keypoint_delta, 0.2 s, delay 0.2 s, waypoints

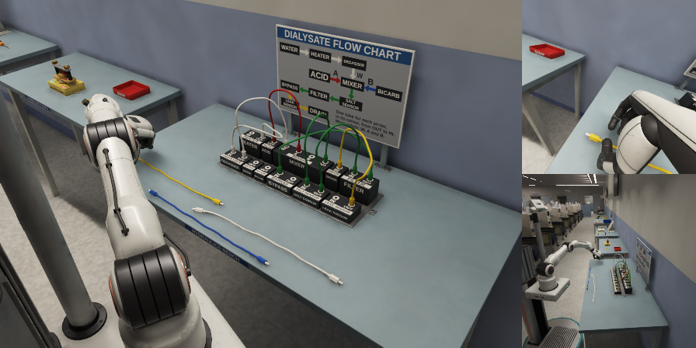R -512 798 1330, -28 94 20, 65 4 76, 9, tips 25 45 155, 25 89 157, 9 62 105, -14 57 94, -30 56 84. Base. Camera 836, -3 57 82, 100 5 0

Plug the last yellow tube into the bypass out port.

R500526499502501503496500497t500500500i500500500m500500500r500500500l500500499 B500500500
